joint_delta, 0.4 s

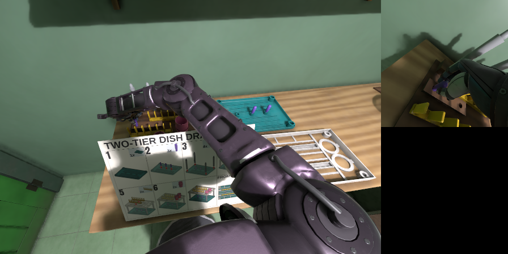R joints 88 1 -117 59 -118 63 -84, 633 19 57, 0 0 -100, 93 -38 0, 9, tips 12 26 104, 21 47 105, 5 48 105, -8 34 52, -17 33 47. Torso joints 710. Base. Camera 120 -34 564, 56 -27 -78, -43 -90 0

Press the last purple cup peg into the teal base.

R499500500498500499499491t502512496i498493497m500495497r499500498l500500497 B500500500
